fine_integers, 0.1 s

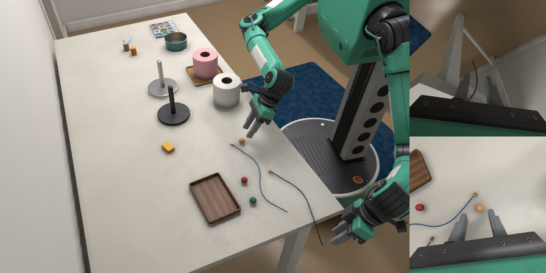R 550 284 840, 46 8 -89, -5 -99 -11, 42. L 399 691 770, 42 -10 -90, 54 82 16, 30. Camera 835 1084 1676, -11 -69 -72, -98 19 -3
54977,28362,83964,-29566,1106,-7098,4175,39910,69104,77048,8166,25680,489,2960

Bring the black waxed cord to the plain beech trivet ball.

55319,28349,83007,-29564,1108,-7095,3275,41033,68563,76662,8021,25742,334,1760
